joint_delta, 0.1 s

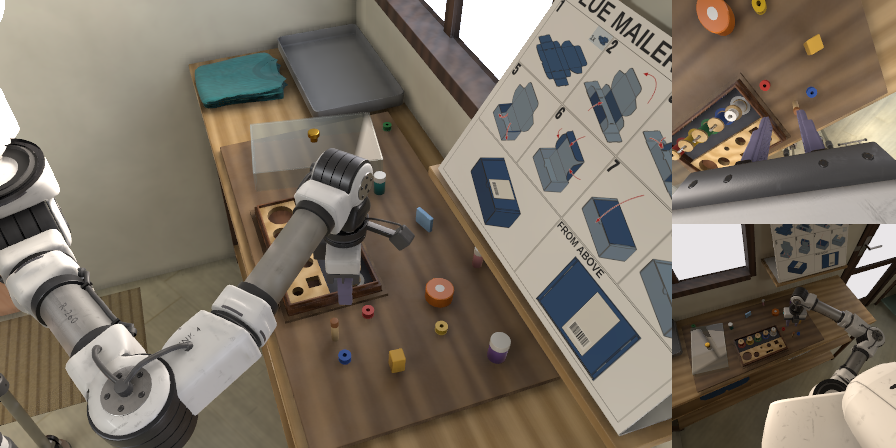R joints 54 91 -80 115 -85 98 63, 682 25 129, 1 1 -100, -3 -100 -1, 36. Torso joints 603. Base. Camera 700 -580 877, -3 70 -71, 100 2 -3

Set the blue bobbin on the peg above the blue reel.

R556488482512482488549500 B500500500
